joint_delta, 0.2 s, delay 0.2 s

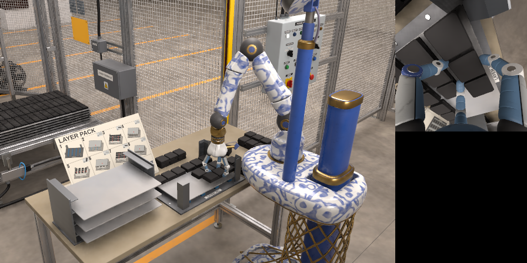R joints -15 29 28 139 -41 20 -41, 287 199 847, 0 0 -100, -51 86 1, 57, tips 0 -33 145, 40 21 147, -27 14 145. Torso joints 554. Base. Camera -773 1329 1773, 66 -62 -43, -68 -73 1

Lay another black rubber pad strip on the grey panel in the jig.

R452526448499460465541485t500507498i478490494m512501497
